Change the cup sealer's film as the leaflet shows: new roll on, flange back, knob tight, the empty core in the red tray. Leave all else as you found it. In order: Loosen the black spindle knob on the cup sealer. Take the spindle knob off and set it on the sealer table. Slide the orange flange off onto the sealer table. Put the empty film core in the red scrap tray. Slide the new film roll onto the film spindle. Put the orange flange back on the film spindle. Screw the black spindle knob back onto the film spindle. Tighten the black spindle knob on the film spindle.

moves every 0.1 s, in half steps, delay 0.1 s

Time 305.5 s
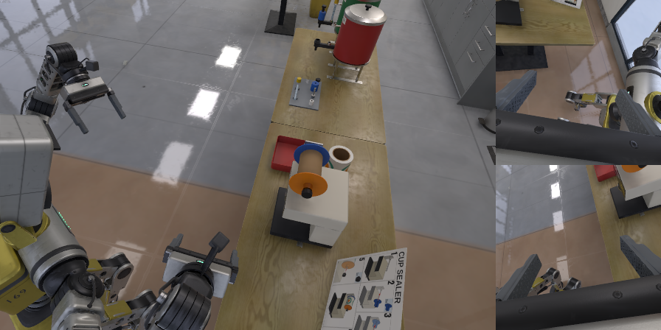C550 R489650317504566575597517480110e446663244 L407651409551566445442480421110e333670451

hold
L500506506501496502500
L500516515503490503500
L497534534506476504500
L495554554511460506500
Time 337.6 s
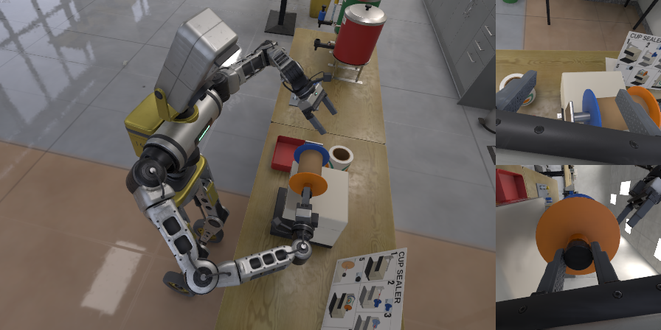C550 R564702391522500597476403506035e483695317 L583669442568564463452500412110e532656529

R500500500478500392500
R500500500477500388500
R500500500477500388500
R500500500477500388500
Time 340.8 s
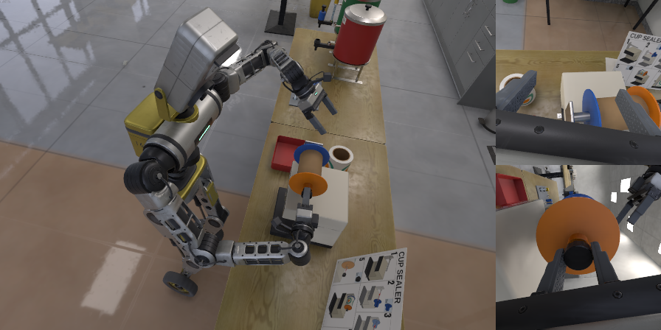C550 R564702391522500597486401503035e482719345 L583669442568564463452500412110e532656529

hold
hold
hold
R500500500501500502500
R500500500505500526500
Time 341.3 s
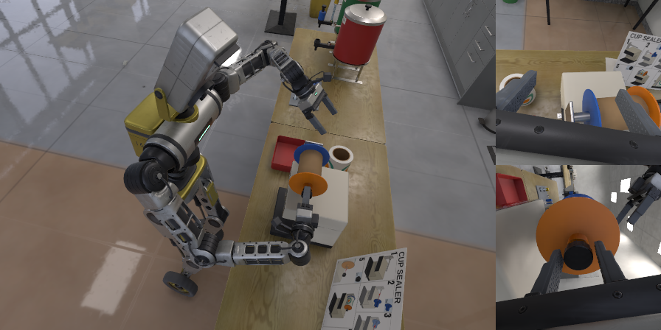C550 R564702391522500597486401503045e482719345 L583669442568564463452500412110e532656529

R500500500513500562500
R500500500518500584500
R500500500520500587500
R500500500514500564500
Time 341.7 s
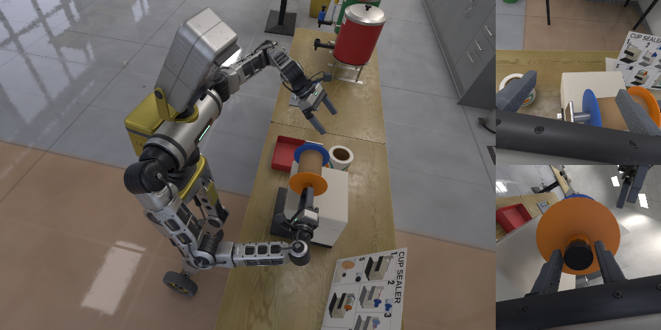C550 R564702391522500598531405493045e481719343 L583669442568564463452500412110e532656529

R500500500505500528500
hold
hold
R500500500500500500460
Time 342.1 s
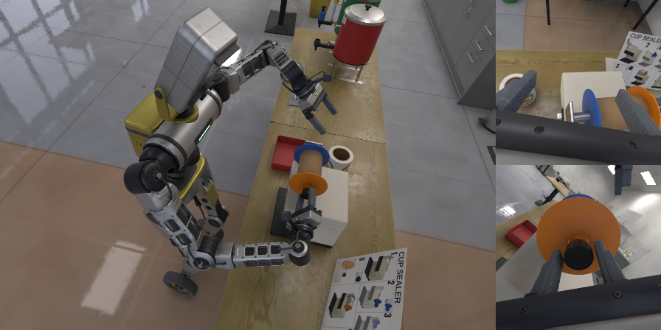C550 R563702391522500598550414489045e481718342 L583669442568564463452500412110e532656529

R500500500500500500460
R500500500500500500490
R500500500500500500490
R500500500498500490490
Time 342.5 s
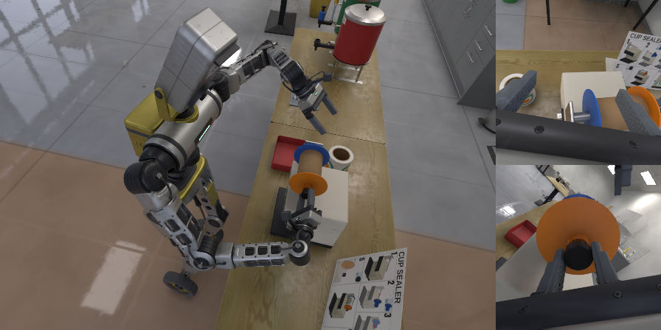C550 R564702391522500598550414489035e481718342 L583669442568564463452500412110e532656529

R499500498491500458500
R498500496486500430500e501506513
R498500496484500420500
R498500496485500428500
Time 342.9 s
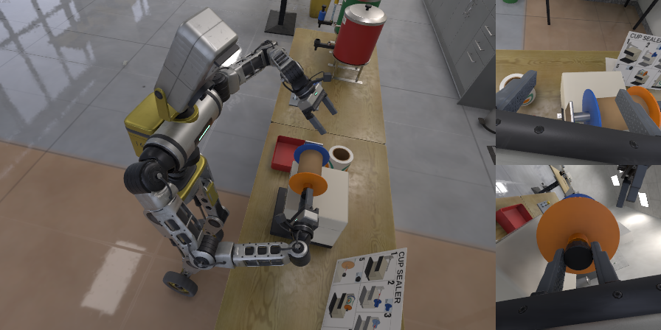C550 R563702390522500597517402496035e481719343 L583669442568564463452500412110e532656529

R499500498491500458500
R500500500
R500500500499500498500
hold
hold
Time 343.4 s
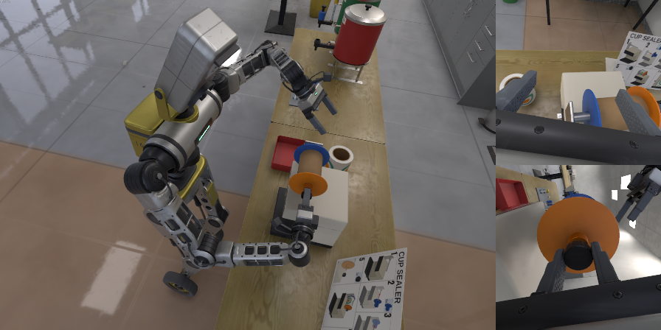C550 R563702390522500597491400502035e481719344 L583669442568564463452500412110e532656529

R500500494
R496500486
R493502473
R488506457498500505500
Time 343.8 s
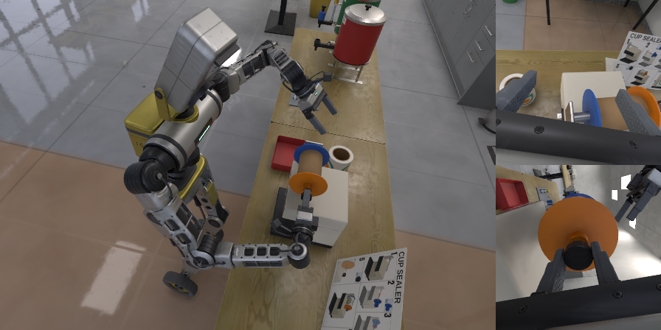C550 R563702388522500597491400502035e481719343 L583669442568564463452500412110e532656529

R482518438489500515500
R473532427480498524500
R467554427466500534500
R461574434455500537500
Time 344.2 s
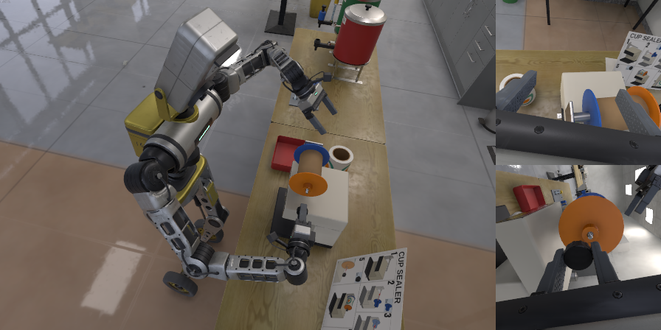C550 R558707375521513597504401513035e478717336 L583669442568564463452500412110e532656529

R459592454445502534500e473484457
R459604476438502528500
R463612494436504523500
R467612503433506517500
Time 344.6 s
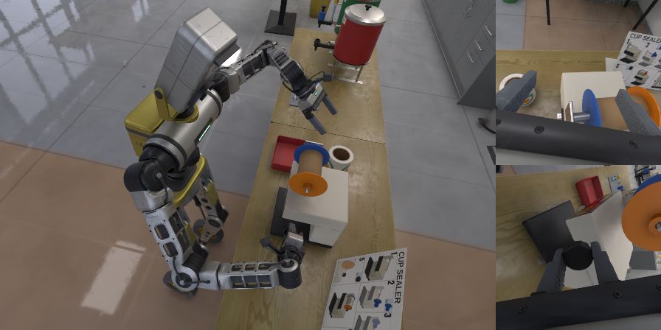C550 R549727367515555582527418550035e472714326 L583669442568564463452500412110e532656529

R467612510433506515500
R467612510433506515500e499510509
R467610510433506515500e509514520
R470606511435508515500e514516529
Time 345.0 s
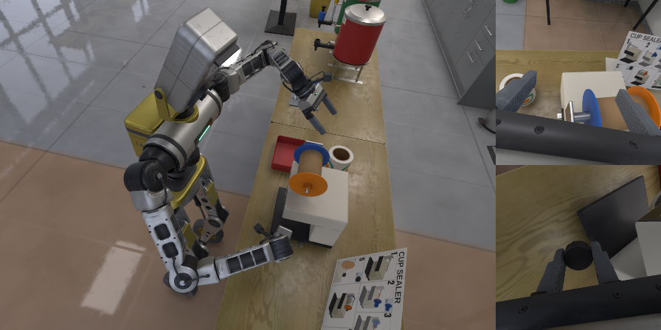C550 R542752369508589545539456581035e469714325 L583669442568564463452500412110e532656529

R473596507441508510500e518514533
R476586506449506508500e517516536
R484568503466504506500e513514531
R490554502480502504500e506512524
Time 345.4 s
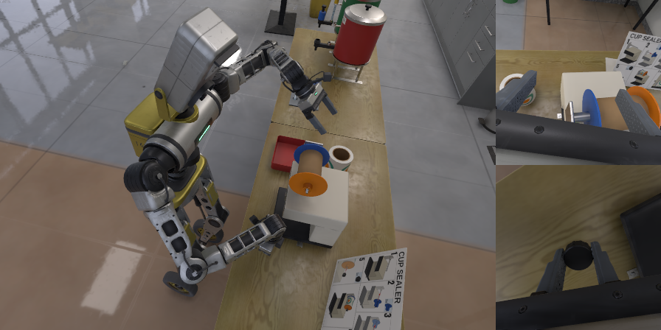C550 R537771371501600506546494589035e472718331 L583669442568564463452500412110e532656529

R496540500492500501500
R498530501
R500520500
R500512500500500500500
